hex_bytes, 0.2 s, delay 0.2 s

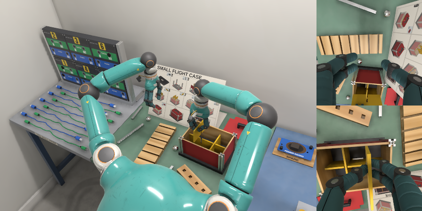R 70 937 907, -12 99 1, -81 -10 58, 0, tips 0 -9 145, 12 8 146, -12 8 146. L -120 876 1059, 0 100 0, 53 0 85, 44, tips 0 31 145, 12 -30 147, -12 -30 147. Base. Camera 1124, -8 65 76, 99 12 0

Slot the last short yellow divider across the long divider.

80E7FC82C8017A97F7FFF8007F980F8008008008007F37F3800800800800800800A5B800800800800800800800800800800800800
